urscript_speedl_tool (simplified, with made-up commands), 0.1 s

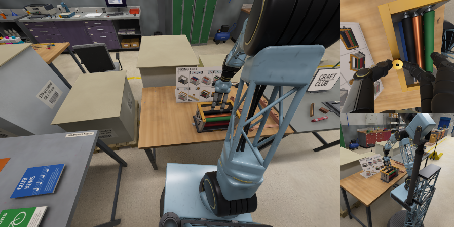R 337 597 594, 0 100 -2, -17 -2 -98, 21, tips 0 -23 175, 30 94 176, 0 21 178, -30 94 176. Base. Head 3 52. Camera 769, 0 79 62, 100 0 0

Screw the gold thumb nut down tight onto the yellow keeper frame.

speedl(in_tool([0.000, 0.000, 0.000, -0.02, -0.09, 0.55]), a=5)
rq_move(245)
set_thumb([0.000, 0.000, 0.000])
set_index([0.000, 0.000, 0.000])
set_middle([0.000, 0.000, 0.000])
set_ring([0.000, 0.000, 0.000])
set_base([0.000, 0.000, 0.00])
set_head([0.00, 0.00])
